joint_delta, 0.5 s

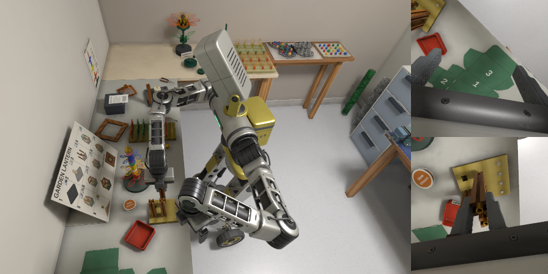R joints 98 -15 -95 66 100 -86 0, 398 155 979, 0 1 -100, -98 17 0, 20. L joints 144 79 -113 107 -71 115 -130, 334 396 1141, 0 0 -100, -33 94 0, 110. Torso joints 409. Base. Camera 419 693 1925, -23 -61 -76, -96 29 5

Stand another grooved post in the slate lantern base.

R544695522750526487545490
